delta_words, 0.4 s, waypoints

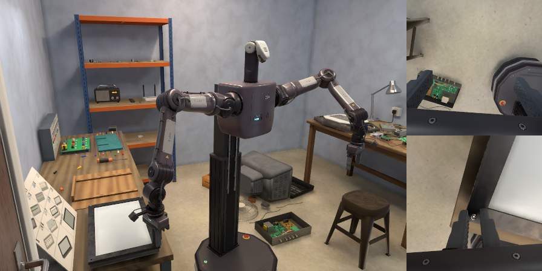R -177 714 943, 0 100 0, -69 0 73, 15. L 840 628 1503, 0 100 0, -76 0 -65, 110. Base. Camera 1525, 0 29 96, 100 0 0

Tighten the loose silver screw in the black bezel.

R near 1 ccw 50 L right 0 B500500500
